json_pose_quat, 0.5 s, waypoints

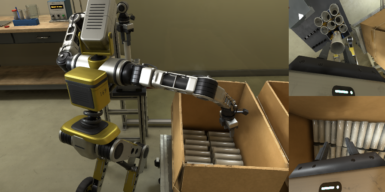R 297 -616 635, 25 -11 -96, -76 -63 -13, 53. L 398 65 1026, 0 -1 -100, -35 -94 1, 41. Base. Camera -796 -694 1483, 75 41 -51, 46 -89 -4
{"right": {"position": [0.297, -0.616, 0.635], "rotation": [0.008, -0.893, 0.429, -0.139], "gripper": 0.053}, "left": {"position": [0.398, 0.065, 1.026], "rotation": [0.007, 0.984, -0.176, 0.002], "gripper": 0.041}, "base": [0.000, 0.000, 0.000]}

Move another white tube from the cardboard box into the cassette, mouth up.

{"right": {"position": [0.314, -0.615, 0.521], "rotation": [-0.023, -0.829, 0.550, -0.101]}, "left": {"position": [0.399, 0.067, 1.025], "rotation": [0.001, 0.984, -0.175, 0.004], "gripper": 0.028}}
